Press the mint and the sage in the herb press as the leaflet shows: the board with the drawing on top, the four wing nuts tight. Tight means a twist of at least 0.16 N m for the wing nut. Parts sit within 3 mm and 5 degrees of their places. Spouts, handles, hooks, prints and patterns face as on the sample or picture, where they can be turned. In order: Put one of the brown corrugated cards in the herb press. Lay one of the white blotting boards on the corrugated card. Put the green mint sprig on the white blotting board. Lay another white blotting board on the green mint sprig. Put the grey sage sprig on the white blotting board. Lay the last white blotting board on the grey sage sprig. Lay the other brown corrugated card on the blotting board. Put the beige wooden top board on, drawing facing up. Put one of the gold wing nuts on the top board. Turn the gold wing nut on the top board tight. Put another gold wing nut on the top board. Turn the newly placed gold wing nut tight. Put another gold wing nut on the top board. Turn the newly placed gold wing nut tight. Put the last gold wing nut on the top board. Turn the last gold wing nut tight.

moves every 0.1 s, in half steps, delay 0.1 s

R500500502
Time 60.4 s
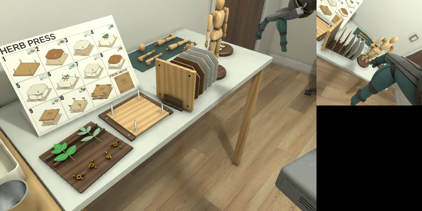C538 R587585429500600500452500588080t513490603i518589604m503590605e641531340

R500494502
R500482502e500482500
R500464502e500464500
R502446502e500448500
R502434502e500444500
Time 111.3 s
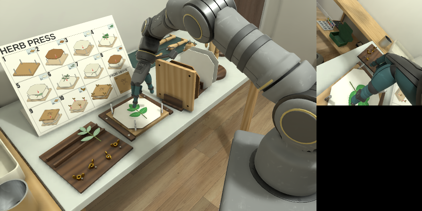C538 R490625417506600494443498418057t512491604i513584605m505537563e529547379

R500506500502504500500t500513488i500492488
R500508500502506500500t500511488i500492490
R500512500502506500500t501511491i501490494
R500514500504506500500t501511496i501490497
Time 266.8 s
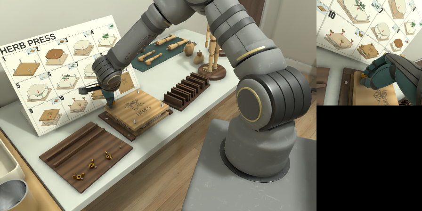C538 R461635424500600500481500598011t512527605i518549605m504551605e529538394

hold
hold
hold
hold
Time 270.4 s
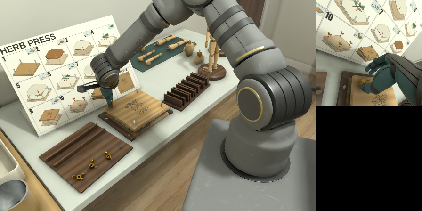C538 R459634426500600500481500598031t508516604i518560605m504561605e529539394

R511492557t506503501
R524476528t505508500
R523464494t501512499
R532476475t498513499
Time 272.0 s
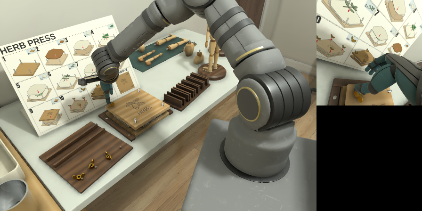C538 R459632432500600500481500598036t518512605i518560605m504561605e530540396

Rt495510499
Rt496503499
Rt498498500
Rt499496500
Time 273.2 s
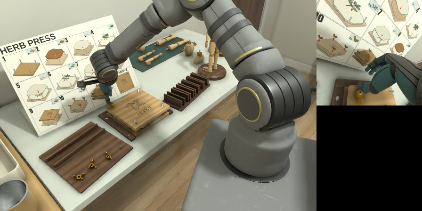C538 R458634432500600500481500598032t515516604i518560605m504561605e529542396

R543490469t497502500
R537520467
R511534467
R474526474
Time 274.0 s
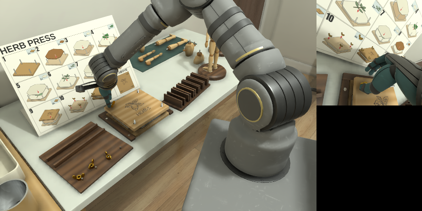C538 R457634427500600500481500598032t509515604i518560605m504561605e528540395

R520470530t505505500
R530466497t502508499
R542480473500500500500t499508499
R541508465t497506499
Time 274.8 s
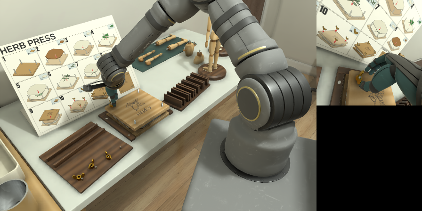C538 R463635426500600500481500598028t512520604i518560605m504561605e531537394

R462502545t502498501
R493494560t504500501
R516476544t505504500
R529468512t503510500
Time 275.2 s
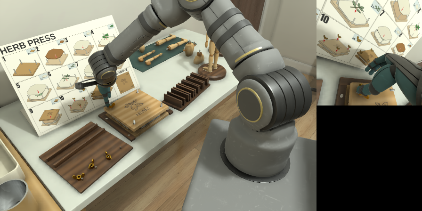C538 R457634431500600499481501598039t513509605i518560605m504561605e528542395

R538472481t500512499e531464491
R541496467t497512499
R537526469t494508499
R510534477t492504499
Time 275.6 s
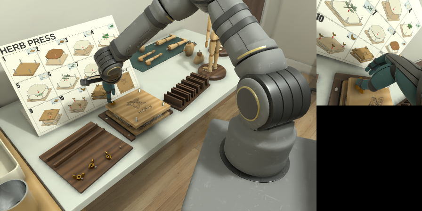C538 R462631428499600500481500598028t522520604i518560605m504561605e532537395

R470520479t491503499
R452504500t487502499
R457504537t489500499
R483498557t496497500
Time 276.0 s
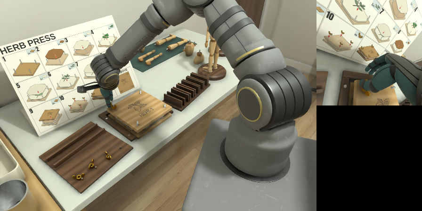C538 R458635426500600500481500598025t512523604i518560605m504561605e529539395

R512484551t501496501
R528470520t503496501
R532466481
R535484463
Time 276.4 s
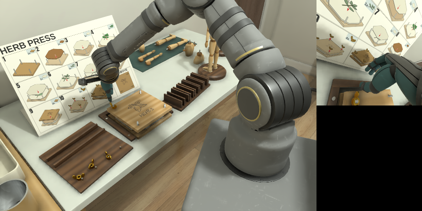C538 R460632433500600500481500598029t512519604i518560605m504561605e530541396

R537520465e516486497
R518536473
R476528470
R447512484
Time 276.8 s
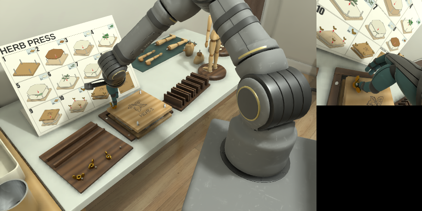C538 R464634428500600500481500598028t512520604i518560605m504561605e532537395

R440512517t503496501
R462506545t509495502
R494494554t514498503
R515484533t518504502
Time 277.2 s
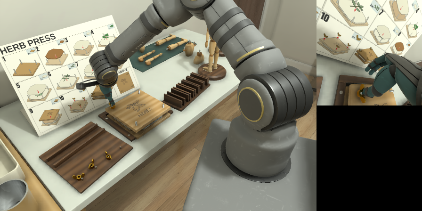C538 R458634430501600499481501598036t499512603i518560605m504561605e528541396

R520478498t519507501
R516478475t509505500
Rt500502500
Rt496500500
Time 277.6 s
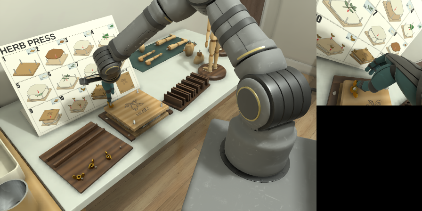C538 R461631430500600500481500598030t518518605i518560605m504561605e531539395

hold
hold
R475512490500484500500t499500500
R455522486500468500500
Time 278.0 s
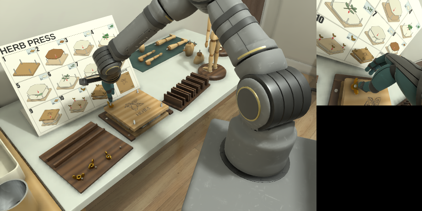C538 R461631429500600500481500598030t514518605i518560605m504561605e531537394

R463530507500454500500
R489526531500448500500e522520526
R508494529500448500500e543496518
R514466503500448500500
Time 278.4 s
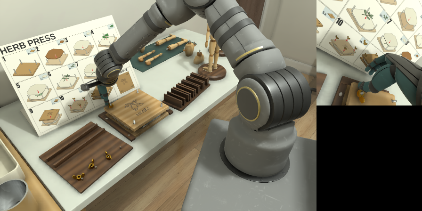C538 R456635431500600500457500590031t515517605i518560605m504561605e531541396

R526468478500448502500t497502499
R535490463500448500500
R523524460500446500500
R499538462500446500500
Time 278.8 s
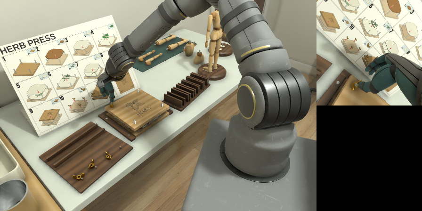C538 R460631428500600500433500574029t513519604i518560605m504561605e539536397

R479514468498448500500t500499500
R474476476498448500500e504492496
R493458485500448500500t503500501e534490503
R518460496500450502500
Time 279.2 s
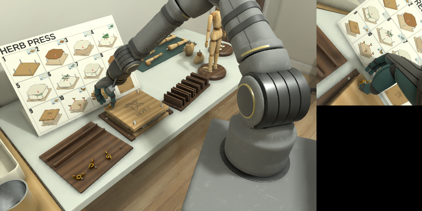C538 R458633423501600500414501551032t510516604i518560605m504561605e540536397

R526474500500464502500
Rt500501500
hold
R502498500
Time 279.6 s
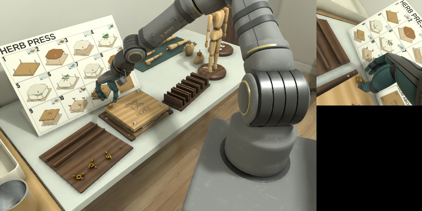C538 R461628422500600500406500534030t513518605i518560605m504561605e548537400

hold
hold
hold
R493522513
R484540519502500498500
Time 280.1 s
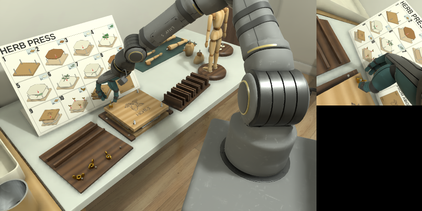C538 R461628422500600500406500534029t513518605i518560605m504561605e549537400

R478546502
R471534482
R455516486500500500500
R445500509
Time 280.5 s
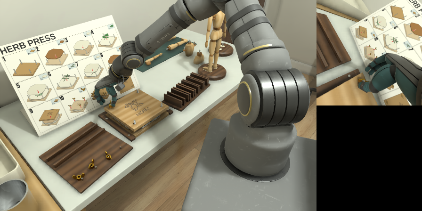C538 R458635423501600500406501534030t513518605i518560605m504561605e544540401

R464498541
R495498562t502506499
R516482544t499509499
R527466514t494510499
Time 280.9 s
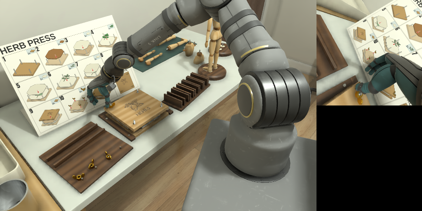C538 R452635426501600500406501534036t519512605i518560605m504561605e542546404

R531470489t492507499
R540490477t493502499
R538518479t496499500
R528536482t500496501
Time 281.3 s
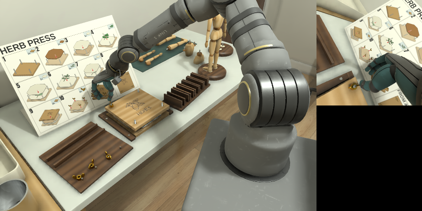C538 R457631427500600500406500534025t512522604i518560605m504561605e547543403

R494528471e465484483
R463510463
R443498485t501498500
R444498521
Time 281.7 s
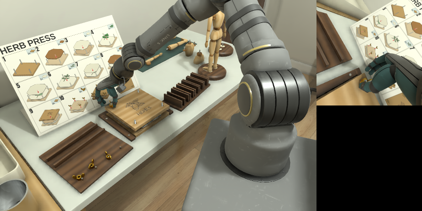C538 R458635423500600500406500534030t510518605i518560605m504561605e543540401

R474498550t505504500
R505494561t503509499
R521478534t498511499
R524462502t494510499
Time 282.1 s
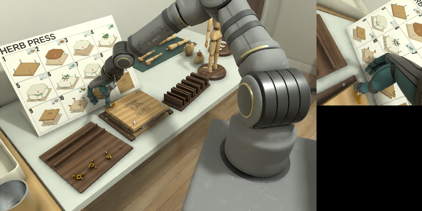C538 R453635427501600500406501534035t520512605i518560605m504561605e542546404

R531474485t492506499
R542498483t492502499
R536526483t497498500
R518536477t500496501
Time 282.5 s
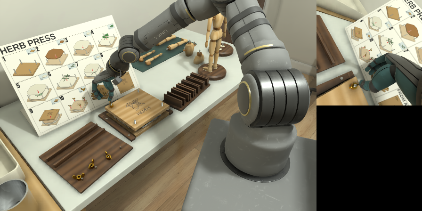C538 R458631427500600500406500534025t513522604i518560605m504561605e546542403

R481524468
R453504466
R463476483t501499500
R492460499
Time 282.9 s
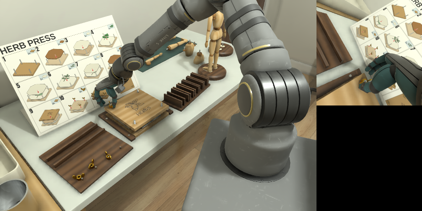C538 R457635423500600500406500534031t510516605i518560605m504561605e542540401

R523458508t504504499
R542468507t502505499
R536482503
Rt499500500
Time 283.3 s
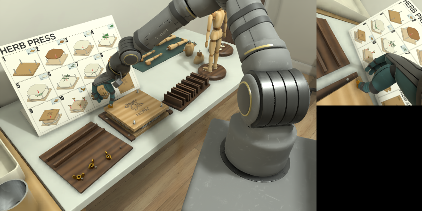C538 R458630423500600500406500534030t513518604i518560605m504561605e546538400

hold
hold
R500500500
hold
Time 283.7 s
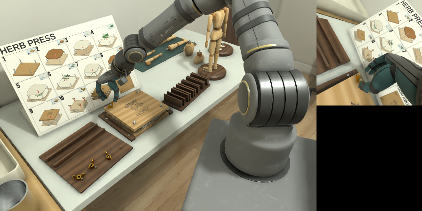C538 R461629423500600500406500534029t513518604i518560605m504561605e549537400

R500502500500502500500t500504500i500495500m500496500
R498504500500508500500
R498508500500518500500i500495500m500496500e457468466
R498510500500530500500t500503500i500495500m500496500e436458449
R498512502500536500500t500503500m500496500e432460444
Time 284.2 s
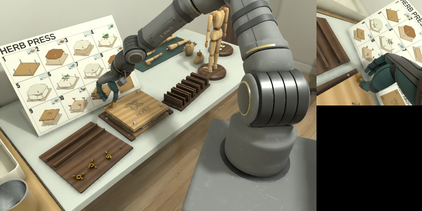C538 R461629423500600500407500538022t513522604i518556605m504557605e546535398

R498514502500534500500t500503500m500496500e443476457
R498520502500526500500t500503500e462492479
R498524500i500497499m500499500e478508498
R498520500500516502500t501510497i499492497m500497499e491512509
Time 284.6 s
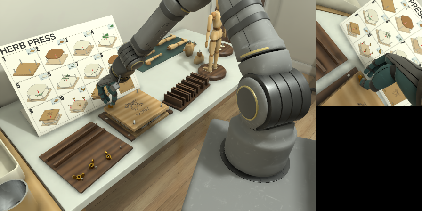C538 R461632423501600500415501553015t513525604i518552605m504552605e537530391

R498514502500526502500t500501500i500499500m499500500e495512510
R498506502500540500500t500506498i500497499m500498499e492508503
R498502502500548500500t499497502i500505502m500501501
R498500500500550500500i500504501
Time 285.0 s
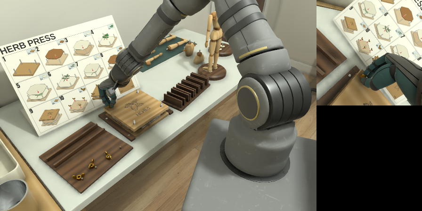C538 R461635423500600500423500564007t513529603i518548604m503551604e535532392

R498500502500552500500t500496502
R498500502500552500500
R500500502500552500500t500499500
R500500500500550500500t500501499
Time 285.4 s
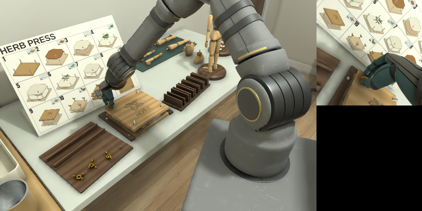C538 R460635423500600500445500583013t513526605i518552605m503552605e532533391

R500498502502550500500
R500498502502550498500
R500500502500552498500
R500500502500552500500m500499499e474522502
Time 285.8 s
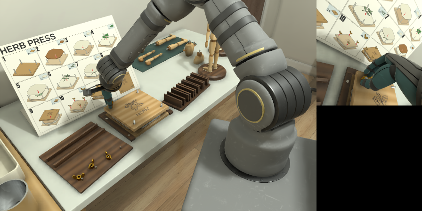C538 R460635423500600500471500596014t512526605i518552605m504553606e527535390

R500500502500552500500t501502500
R500498502500550500500
R500498502500550500500t502503500m500498499
R500498502500550500500
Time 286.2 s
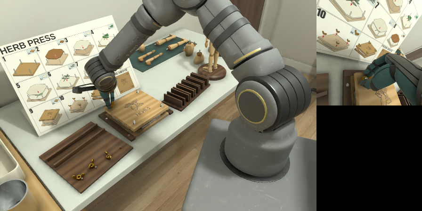C538 R460635424500600500499500600015t511525605i518552605m504553605e523538390

R500500502500552500500
R502500502500552500500t504504499m499497499
R502500500500552498500t505505499m499496499
R502500500500552498500t507506499
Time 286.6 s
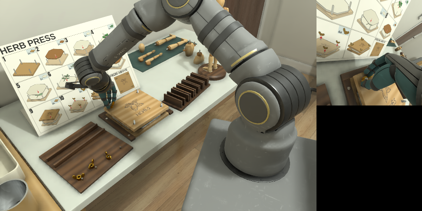C538 R460635424500600500528500596016t509525605i518552605m504554606e519542389

R502500500500552500500m499495499
R500500500500546500500t509506499m499494498
R502500500500536500500t509506499m499493498
R500500500500528500500t510507498
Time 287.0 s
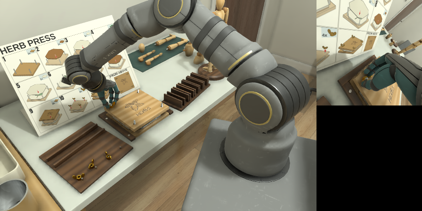C538 R460635424500600500553500585016t508525605i518552605m504555606e515547389

R500500498500522500500t511507498m500492497
R500500498500520500500t512508498m500491497
R500498500500496500500t513508498
Rt514509498m499490496
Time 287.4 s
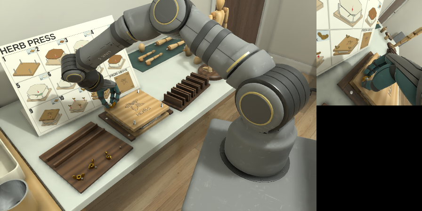C538 R460635425500600500564500577016t508525604i518552605m504555606e513550389

Rt515509498
Rt515510498m499489496
Rt516510498m499489496
R500500500500500500500t517506498i500505500m498494496
